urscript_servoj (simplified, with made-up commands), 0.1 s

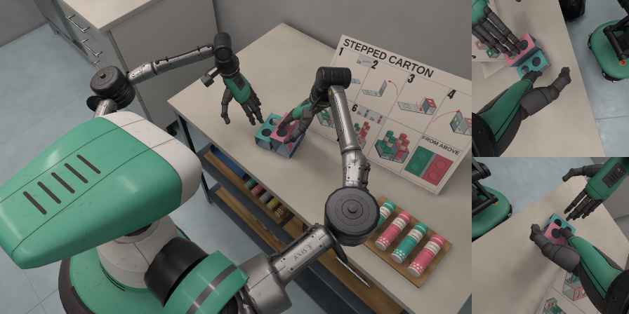R joints 114 23 -90 66 -71 87 129, 599 -81 102, 4 -36 -93, -8 93 -36, 60, tips 90 72 72, 27 143 96, 6 151 105, -18 145 97, -39 124 84. L joints 107 43 -80 87 94 -96 -32, 551 203 89, -12 49 -86, -21 84 51, 66, tips 90 -72 73, 26 -143 96, 7 -162 89, -17 -145 98, -39 -125 83. Torso joints 146. Base. Camera 59 -368 878, 37 44 -82, 65 -75 -10
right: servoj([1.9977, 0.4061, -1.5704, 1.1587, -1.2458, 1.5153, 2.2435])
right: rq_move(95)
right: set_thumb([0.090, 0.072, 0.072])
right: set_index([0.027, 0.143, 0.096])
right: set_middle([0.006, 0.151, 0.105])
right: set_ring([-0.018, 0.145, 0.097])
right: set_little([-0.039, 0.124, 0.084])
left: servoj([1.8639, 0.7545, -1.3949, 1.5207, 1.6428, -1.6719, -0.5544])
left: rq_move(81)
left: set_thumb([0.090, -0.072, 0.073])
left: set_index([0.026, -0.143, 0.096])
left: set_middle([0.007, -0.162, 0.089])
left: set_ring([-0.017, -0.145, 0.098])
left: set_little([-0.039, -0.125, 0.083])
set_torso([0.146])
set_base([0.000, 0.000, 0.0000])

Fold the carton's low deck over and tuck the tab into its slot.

right: servoj([2.0241, 0.3472, -1.5780, 1.1243, -1.2533, 1.5490, 2.2704])
right: rq_move(106)
right: set_thumb([0.091, 0.072, 0.072])
right: set_middle([0.003, 0.144, 0.111])
right: set_little([-0.039, 0.125, 0.083])
left: servoj([1.8774, 0.7257, -1.3915, 1.5043, 1.6512, -1.6807, -0.5401])
left: rq_move(89)
left: set_middle([0.005, -0.155, 0.100])
left: set_ring([-0.018, -0.145, 0.097])
set_base([0.000, 0.000, 0.0005])
